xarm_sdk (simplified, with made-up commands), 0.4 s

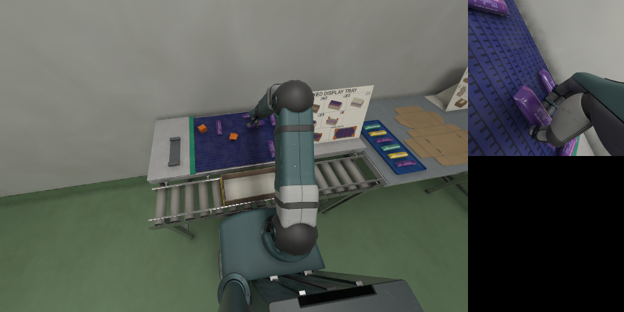R 711 -58 910, 6 -26 -96, 97 25 -1, 29, tips 16 24 124, 21 68 125, 4 68 126. Base. Head -7 56. Camera 11 164 1610, 56 -7 -83, -12 -99 0
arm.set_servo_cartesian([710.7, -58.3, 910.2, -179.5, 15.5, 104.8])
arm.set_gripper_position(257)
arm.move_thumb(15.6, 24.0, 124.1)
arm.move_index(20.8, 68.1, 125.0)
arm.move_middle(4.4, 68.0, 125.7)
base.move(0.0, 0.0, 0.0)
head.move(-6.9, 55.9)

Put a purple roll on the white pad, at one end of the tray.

arm.set_servo_cartesian([623.5, -13.0, 928.4, -169.7, -1.2, 84.5])
arm.set_gripper_position(125)
arm.move_thumb(16.8, 37.8, 121.2)
arm.move_index(20.3, 58.9, 122.7)
arm.move_middle(4.7, 61.9, 123.9)
